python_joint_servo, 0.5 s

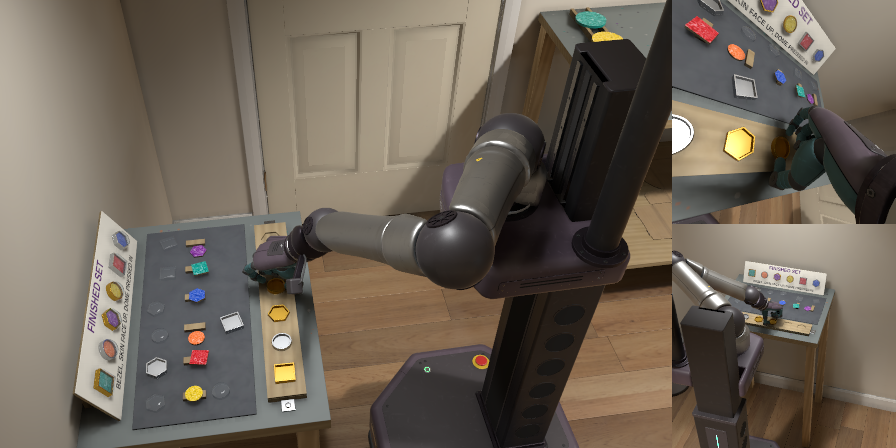R joints -57 77 -58 122 132 25 -70, 472 -38 860, -7 -16 -98, 90 -44 0, 24, tips 17 20 106, 17 74 108, 6 44 67, -10 41 60, -22 41 54. Torso joints 767. Base. Camera 486 878 1917, -10 -71 -70, -99 15 -1
arm.servo_j([-1.001, 1.337, -1.014, 2.132, 2.309, 0.433, -1.215])
arm.gripper.move(0.024)
arm.move_thumb(0.017, 0.020, 0.106)
arm.move_index(0.017, 0.074, 0.108)
arm.move_middle(0.006, 0.044, 0.067)
arm.move_ring(-0.010, 0.041, 0.060)
arm.move_little(-0.022, 0.041, 0.054)
torso.move(0.767)
base.move(0.000, 0.000, 0.000)

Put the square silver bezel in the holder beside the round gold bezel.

arm.servo_j([-0.974, 1.333, -1.099, 2.098, 2.290, 0.654, -1.385])
arm.move_index(0.016, 0.074, 0.108)
arm.move_middle(0.006, 0.044, 0.074)
arm.move_ring(-0.010, 0.040, 0.065)
arm.move_little(-0.021, 0.039, 0.058)
